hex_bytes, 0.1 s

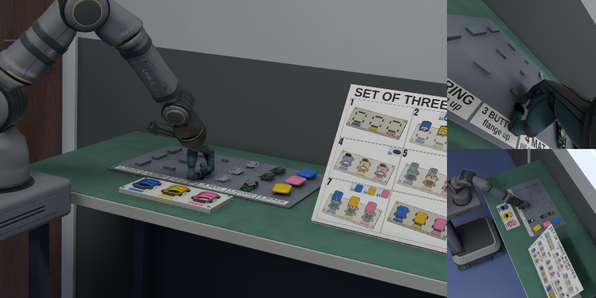R -25 504 1652, 0 100 0, 60 0 80, 10, tips 14 24 90, 14 56 92, 5 37 62. Base. Camera 503, 1 25 97, 100 -6 0

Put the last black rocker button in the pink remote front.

800800800800800800EAB8008008007FC7EB801800800800800800800
